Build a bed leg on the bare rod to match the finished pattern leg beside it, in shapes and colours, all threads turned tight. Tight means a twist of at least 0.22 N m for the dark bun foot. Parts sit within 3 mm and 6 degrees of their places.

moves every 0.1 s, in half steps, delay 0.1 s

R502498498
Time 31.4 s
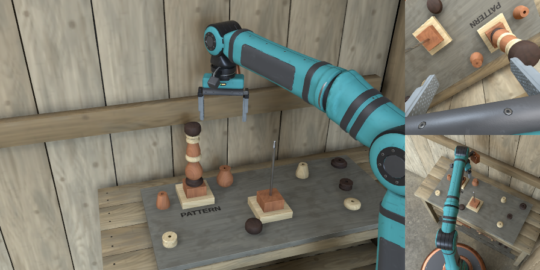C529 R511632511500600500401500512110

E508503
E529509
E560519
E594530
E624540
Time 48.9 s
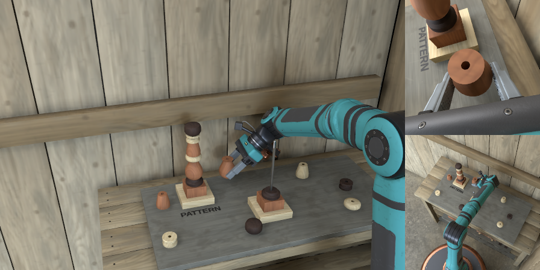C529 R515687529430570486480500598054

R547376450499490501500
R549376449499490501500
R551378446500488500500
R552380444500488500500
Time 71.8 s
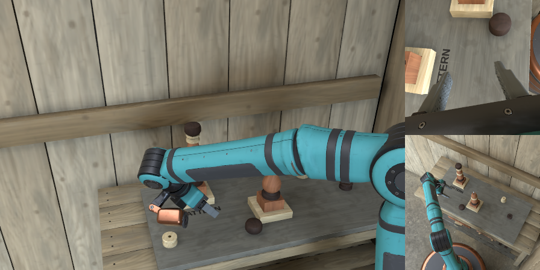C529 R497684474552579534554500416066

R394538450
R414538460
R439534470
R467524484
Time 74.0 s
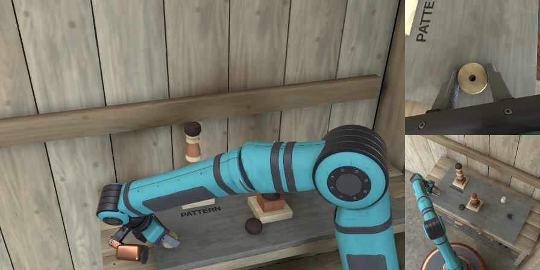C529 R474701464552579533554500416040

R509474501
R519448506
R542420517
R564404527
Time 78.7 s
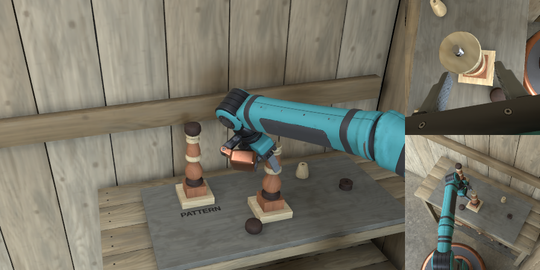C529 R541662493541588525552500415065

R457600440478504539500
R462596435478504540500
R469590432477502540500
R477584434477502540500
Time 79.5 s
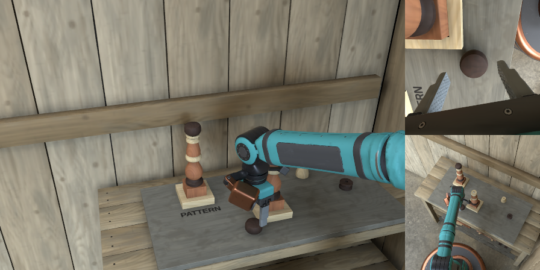C529 R532692474502600502548500412073

hold
hold
R499520497
R499542497
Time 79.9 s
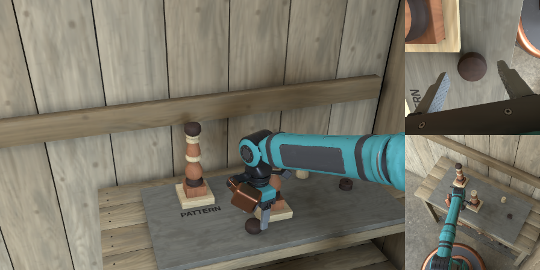C529 R532694474500600500547500412073

R498550499
R500536500
R501518498
hold
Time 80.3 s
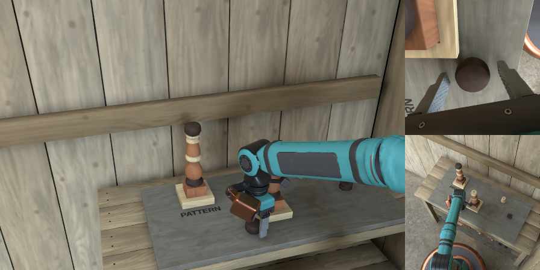C529 R532701474500600500547500412073

hold
R501498498500500500460
R501498498500500500460
R501498498500500500460
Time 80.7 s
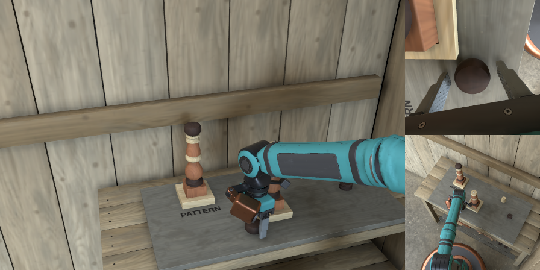C529 R532702474500600500547500412059

R501496498500500500479
R501494498
R494474494500496500500
R487450491500490500500
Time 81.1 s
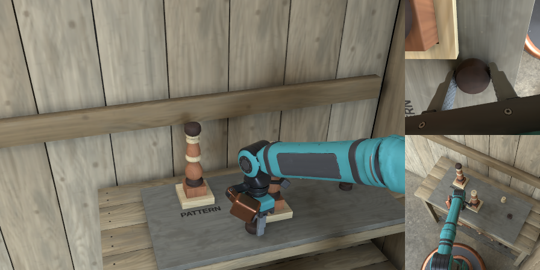C529 R532701474500600500547500412048

R479416489500480500500
R479394488500472500500
R487382495500464500500
R498380503500460500500
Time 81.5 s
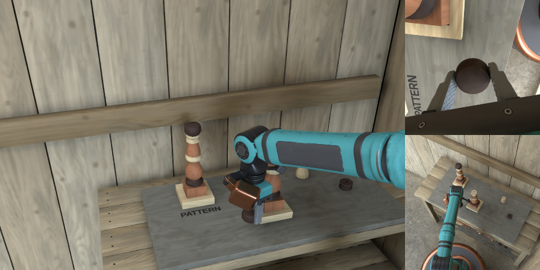C529 R529687473500600500558500418048

R512386511500458500500
R519394518500456500500
R524402521500456500500
R524404521500456500500
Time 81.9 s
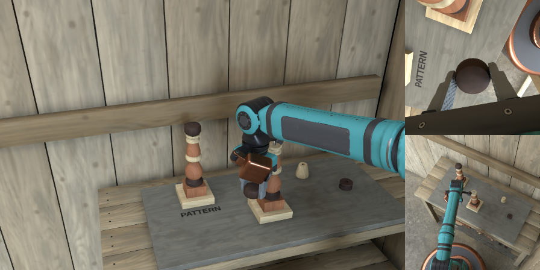C529 R530668475500600500577500436048

R526404520500456500500
R526402521502456499500
R526404522502456499500
R527404523502456499500
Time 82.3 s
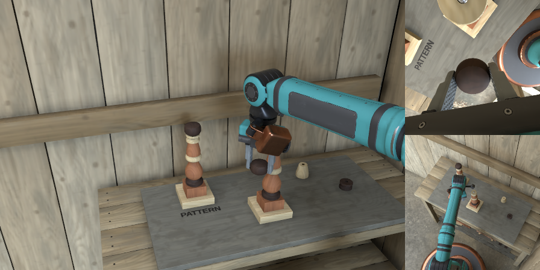C529 R535652479499600500591501459048

R527412528500456500500
R531422534499458498500
R536448550499458498500
R543476565500460498500
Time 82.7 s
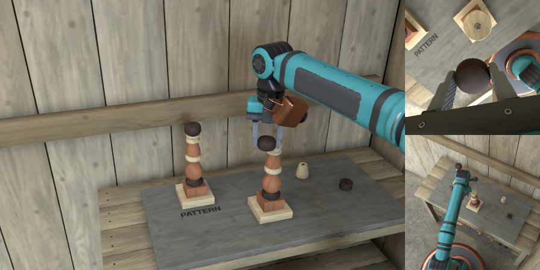C529 R539637484500600500599500484048

R543498569502466500500
R536508560502474500500
R524506536502484500500
hold
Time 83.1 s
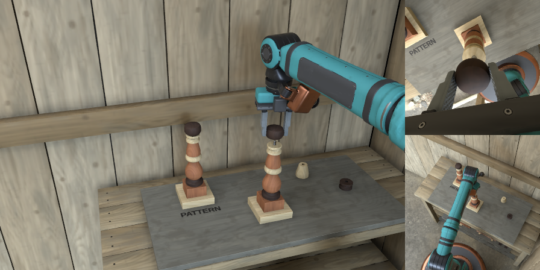C529 R546636496500600500600500504048

hold
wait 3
R500498498
R498498498
hold
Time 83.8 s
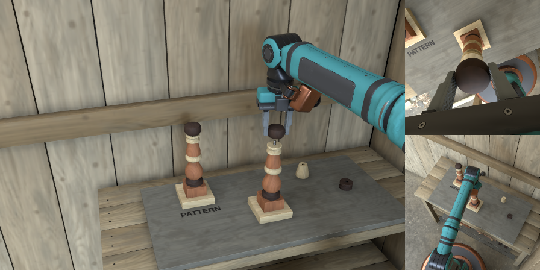C529 R547637497500600500600500506048

hold
hold
R502506496
R500512496
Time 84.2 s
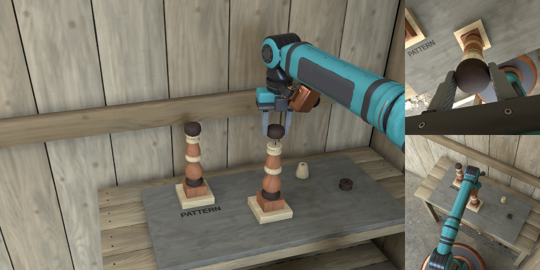C529 R546637497500600500600500506048

R500518496
R500518496
R502518496
R502516498
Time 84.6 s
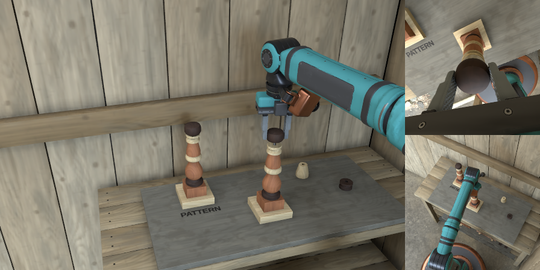C529 R546640497500600500600500506048

R500510498
R500504498
hold
hold
R500498496500546500500
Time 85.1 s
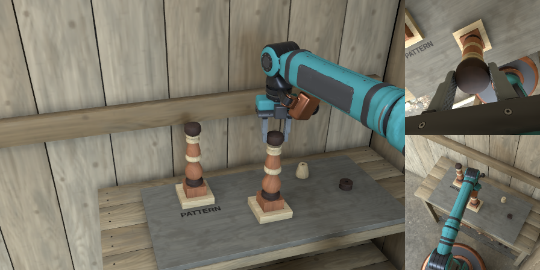C529 R546642497500600500600500506048

R500498498500590500500
R500498498500626500500
R502500498500634500500
R501500497501636502500
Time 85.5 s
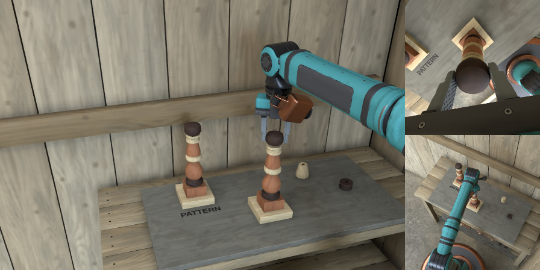C529 R546642497500600500594500465048

R501498497501636502500
R500498497501634501500
R501500498499634502500
R501500498499634502500
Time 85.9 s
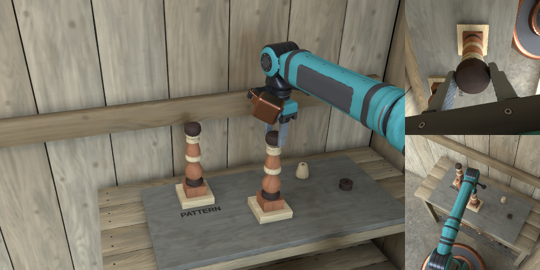C529 R546642497501600500539500408048

R500500498500636502500
R500500498500636502500
R500500498500636502500
R501500497501636502500
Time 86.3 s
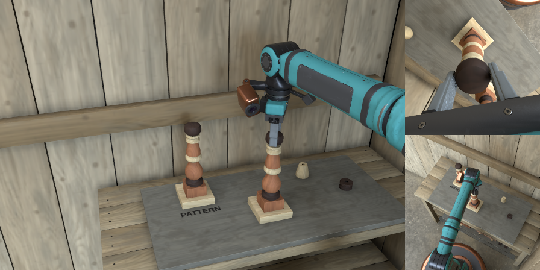C529 R546642497500600500460500408048

R500500497500636500500
R500500497500634500500
R499500497500634500500
R499500497502634501500
